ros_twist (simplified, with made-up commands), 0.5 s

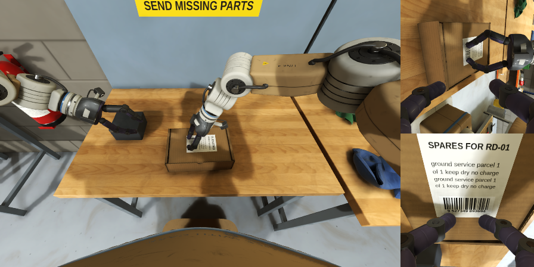R 414 43 93, -2 42 -91, -100 -5 0, 25, tips 0 -21 146, 0 21 146. L 405 209 195, 5 -82 -57, 3 -57 82, 50, tips 0 34 146, 0 -33 147. Base. Head 0 53. Camera 97 3 560, 60 0 -80, 0 -100 0

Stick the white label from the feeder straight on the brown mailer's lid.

right_twist: {linear: {x: -0.001, y: -0.001, z: -0.008}, angular: {x: 0.00, y: 0.00, z: 0.00}}
right_gripper: {position: 0.026}
right_thumb: {thumb_x: 0.000, thumb_y: 0.000, thumb_z: 0.000}
right_index: {index_x: 0.000, index_y: 0.000, index_z: 0.000}
left_twist: {linear: {x: 0.000, y: -0.002, z: 0.000}, angular: {x: 0.00, y: 0.00, z: 0.00}}
left_gripper: {position: 0.050}
left_thumb: {thumb_x: 0.000, thumb_y: 0.000, thumb_z: 0.000}
left_index: {index_x: 0.000, index_y: 0.000, index_z: 0.000}
cmd_vel: {linear: {x: 0.000, y: 0.000}, angular: {z: 0.000}}
head: {pan: 0.00, tilt: 0.00}
